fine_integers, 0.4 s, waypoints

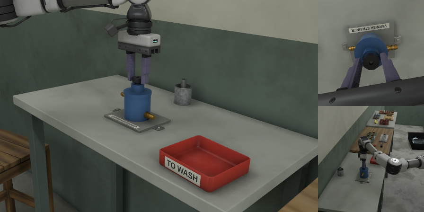R 743 182 983, -1 0 -100, -48 88 0, 39. Camera 435 -712 1241, 36 87 -34, 93 -37 4
74294,18155,98256,7796,-30365,33,3863

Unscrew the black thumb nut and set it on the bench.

74291,18158,98221,601,-31348,15,0
